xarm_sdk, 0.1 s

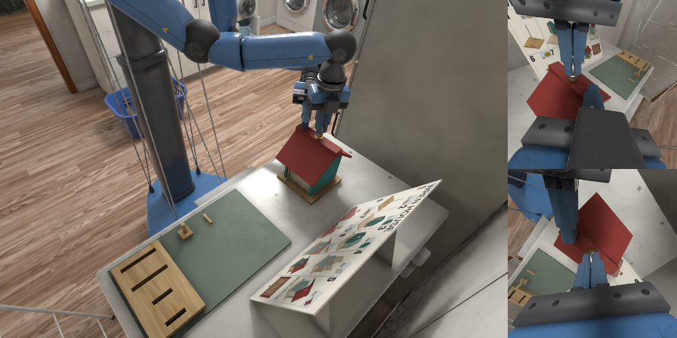R 583 132 1076, 0 0 -100, 63 77 0, 6. L 525 143 1053, 53 -77 -35, -83 -56 -1, 0. Base. Camera 903 -462 1605, -47 49 -74, 71 71 2
right.set_servo_cartesian([583.0, 132.5, 1075.6, 179.9, 0.2, 140.7])
right.set_gripper_position(51)
left.set_servo_cartesian([524.6, 142.6, 1053.4, -178.5, -69.2, -57.3])
left.set_gripper_position(0)
base.move(0.0, 0.0, 0.0)

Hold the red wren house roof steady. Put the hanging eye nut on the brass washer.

right.set_servo_cartesian([585.1, 134.0, 1074.4, 179.9, 0.2, 114.0])
right.set_gripper_position(4)
left.set_servo_cartesian([524.5, 142.5, 1044.4, -180.0, -67.9, -55.9])
base.move(0.1, 0.1, 0.0)
